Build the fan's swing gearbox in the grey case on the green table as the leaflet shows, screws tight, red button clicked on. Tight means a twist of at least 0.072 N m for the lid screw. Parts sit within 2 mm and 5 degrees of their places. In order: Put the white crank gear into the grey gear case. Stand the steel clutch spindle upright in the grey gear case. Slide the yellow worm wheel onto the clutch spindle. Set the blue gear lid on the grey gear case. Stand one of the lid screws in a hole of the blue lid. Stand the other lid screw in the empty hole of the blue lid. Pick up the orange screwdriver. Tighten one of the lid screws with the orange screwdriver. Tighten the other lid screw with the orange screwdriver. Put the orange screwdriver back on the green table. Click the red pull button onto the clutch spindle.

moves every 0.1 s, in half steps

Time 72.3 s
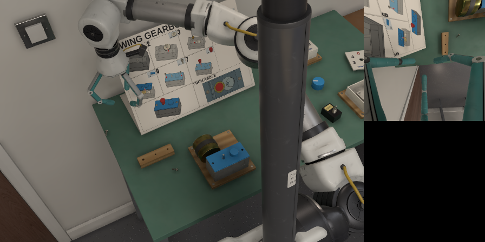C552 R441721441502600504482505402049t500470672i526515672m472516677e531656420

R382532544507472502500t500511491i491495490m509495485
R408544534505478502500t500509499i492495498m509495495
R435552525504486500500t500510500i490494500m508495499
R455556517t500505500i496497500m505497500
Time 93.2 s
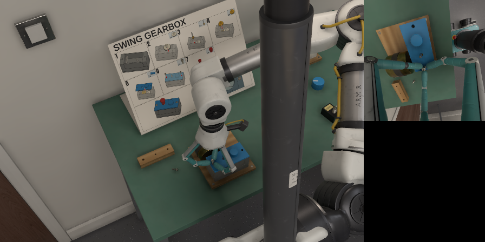C552 R504753402500600501468500405011t500488668i511506668m490506667e585655427

R500492500t500502499i497498499m502499499
Rt500503498i496498498m503498498
R499494498t500501500i499500500m500500501
Rt500500501m500500501
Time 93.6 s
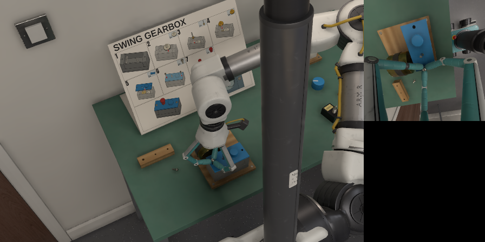C552 R504752403500600501468500405007t500490667i508505667m491505667e585655427

Ri501500501
hold
hold
hold
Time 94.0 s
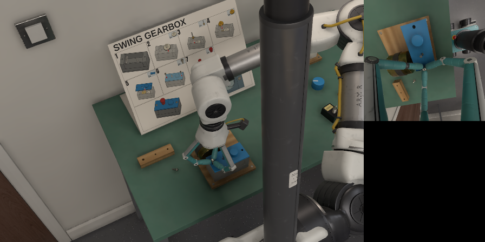C552 R504752403500600501468500405008t500490668i509505668m491505668e585655427

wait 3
R499496498
hold
hold
R499496496
hold
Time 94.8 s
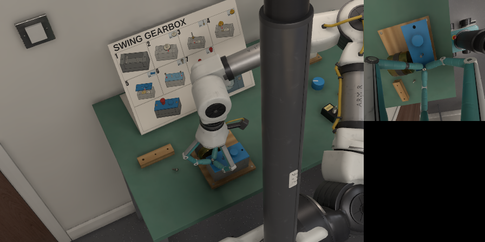C552 R504751403500600501468500405008t500490668i509505668m491505668e585655427

hold
hold
hold
R500500496
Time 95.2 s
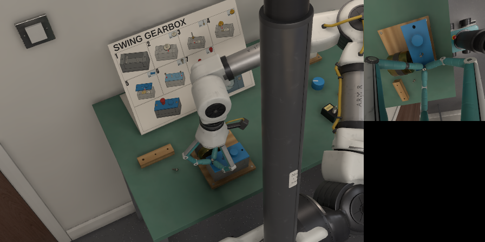C552 R504751403500600501468500405008t500490668i509505668m491505668e585654427

R500502496
R499504496
R499506498
hold
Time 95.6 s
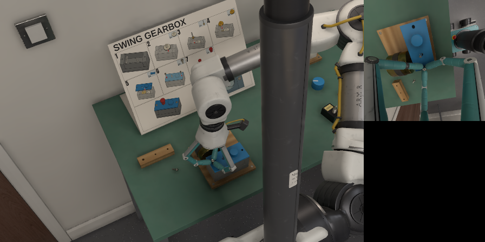C552 R504752402500600501468500405008t500490668i509505668m491505668e585655427

R499502498
hold
R499500496
hold
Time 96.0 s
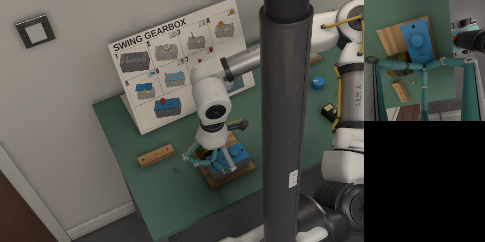C552 R504753402500600501468500405008t500490668i509505668m491505668e585655427

hold
hold
hold
hold
hold
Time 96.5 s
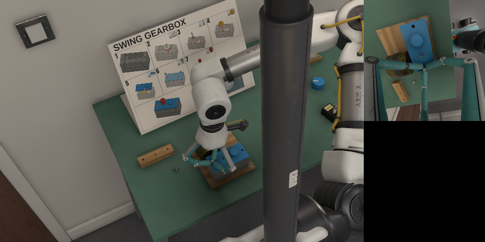C552 R504753402500600501468500405008t500490668i509505668m491505668e585655427

Rt500497500i502501500m498501500
R500500496
R500502496
Rt500498500
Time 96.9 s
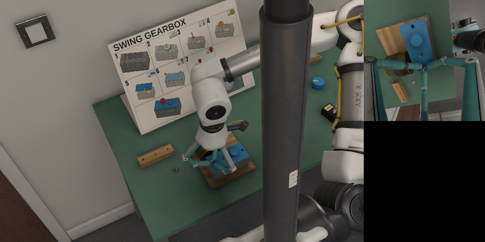C552 R504753402500600501468501405012t500488667i511506668m489506668e585655427

R499502496
R499502498
R499502498i500501500
hold
R500502500
Rt500499502
